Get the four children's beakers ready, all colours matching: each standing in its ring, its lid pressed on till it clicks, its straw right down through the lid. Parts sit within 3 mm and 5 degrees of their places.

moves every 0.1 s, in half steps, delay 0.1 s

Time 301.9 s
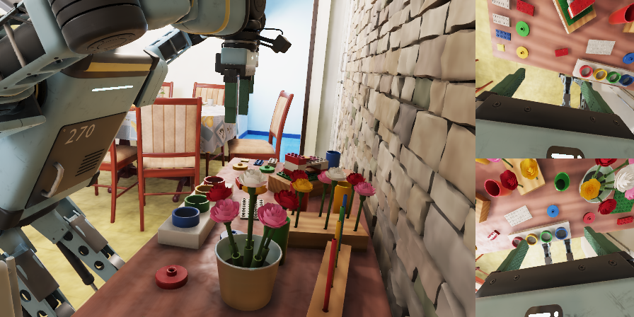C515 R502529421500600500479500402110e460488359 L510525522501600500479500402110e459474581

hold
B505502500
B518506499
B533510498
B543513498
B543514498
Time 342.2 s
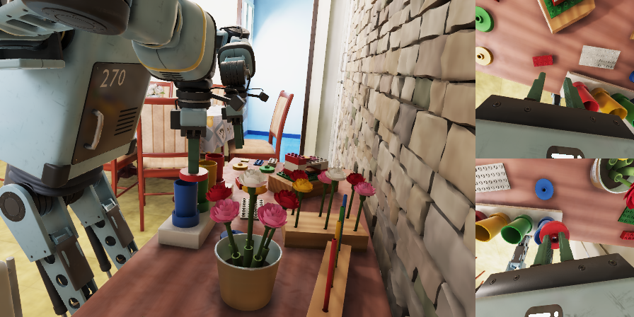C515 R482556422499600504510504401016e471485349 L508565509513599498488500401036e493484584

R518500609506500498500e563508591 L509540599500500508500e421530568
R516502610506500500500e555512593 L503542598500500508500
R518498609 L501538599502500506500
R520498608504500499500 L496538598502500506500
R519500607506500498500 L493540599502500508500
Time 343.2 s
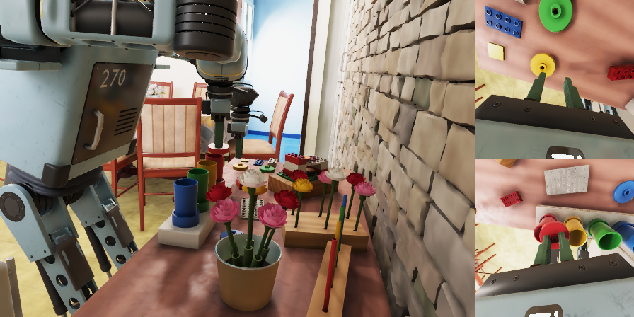C515 R491556476498599511509511401016e489490394 L507586558501600500488500401036e459492604

R502500508501500498500
hold
hold
R485514504
R471528509
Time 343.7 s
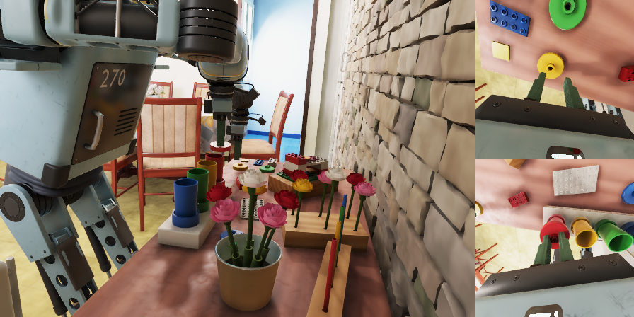C515 R492556479499599512509512401016e490490397 L506588561500600500488500401036e458492605

R477530508
R491520506
R499512504498500501500
R500508506494500500500
R500506506489500499500
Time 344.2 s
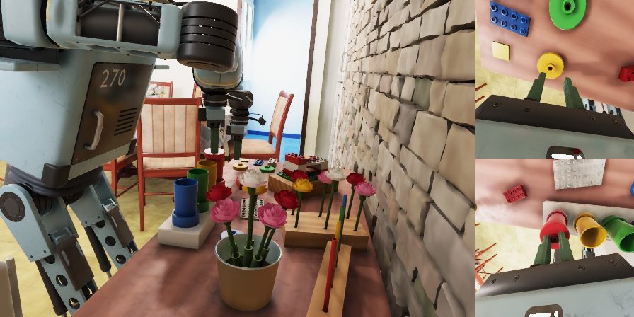C515 R488562481499599511509511401016e490494400 L507588561500600500488500401036e458492605

R501504504485500500500e500486533
R500506500487500499500
R499512498491500498500
R499522498496500499500
R500526500
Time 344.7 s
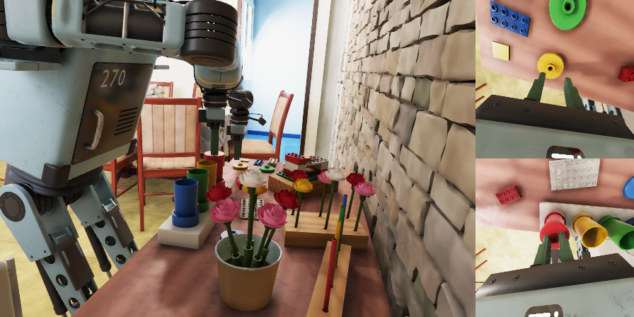C515 R488564482500600501510501400016e489492407 L507588561500600500488500401036e458492605

R500530500
R499536498
R499538498
hold
hold
hold
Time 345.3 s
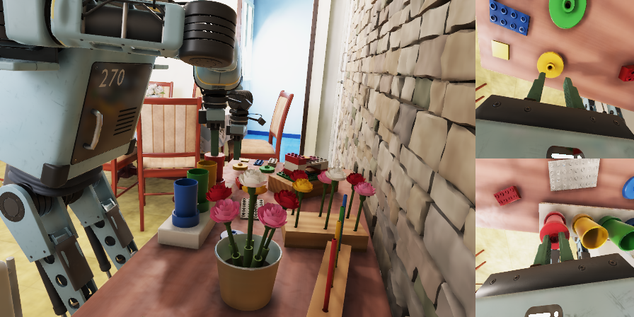C515 R488564482500600501509501400016e489492407 L506588561500600500488500401036e459492605

R499518498
R499504498498500501516
R500500500
hold
hold
R500496500 L501500502
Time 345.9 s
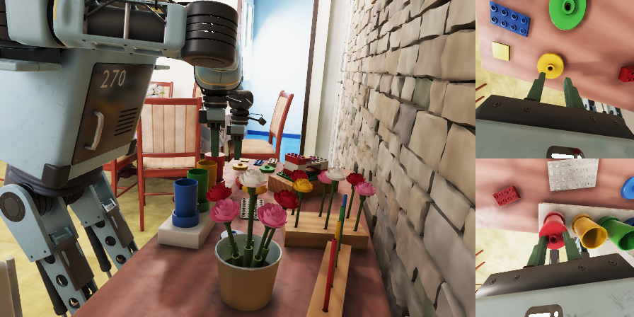C515 R488564482500600499509499400032e490492408 L507588561500600500488500401036e458492605

R503476497 L511500512
R510454491502500501496 L522500519
R525448477501502502500 L518500514
R543456458500504500500
R559474441500506500500
